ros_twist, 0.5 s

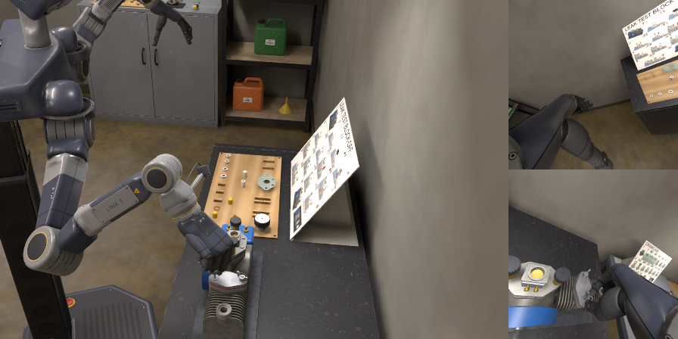R 339 -585 159, 0 -1 -100, 66 -75 0, 1, tips 15 35 124, 16 58 125, 7 45 63, -10 42 56, -22 42 51. L 422 298 359, 0 0 -100, -100 0 0, 96, tips 15 12 123, 21 -106 124, 4 -106 125, -13 -107 122, -28 -104 102. Base. Camera 155 -1294 887, 29 79 -55, 95 -32 4

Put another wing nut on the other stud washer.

right_twist: {linear: {x: -0.001, y: 0.002, z: -0.009}, angular: {x: 0.01, y: 0.02, z: -0.02}}
right_gripper: {position: 0.000}
right_thumb: {thumb_x: 0.000, thumb_y: 0.000, thumb_z: 0.000}
right_index: {index_x: 0.000, index_y: 0.000, index_z: 0.000}
right_middle: {middle_x: 0.000, middle_y: 0.000, middle_z: 0.000}
right_ring: {ring_x: 0.000, ring_y: 0.000, ring_z: 0.000}
right_little: {little_x: 0.000, little_y: 0.000, little_z: 0.000}
left_twist: {linear: {x: 0.000, y: 0.000, z: 0.000}, angular: {x: 0.00, y: 0.00, z: 0.00}}
left_gripper: {position: 0.096}
left_thumb: {thumb_x: 0.000, thumb_y: 0.000, thumb_z: 0.000}
left_index: {index_x: 0.000, index_y: 0.000, index_z: 0.000}
left_middle: {middle_x: 0.000, middle_y: 0.000, middle_z: 0.000}
left_ring: {ring_x: 0.000, ring_y: 0.000, ring_z: 0.000}
left_little: {little_x: 0.000, little_y: 0.000, little_z: 0.000}
cmd_vel: {linear: {x: 0.000, y: 0.000}, angular: {z: 0.000}}
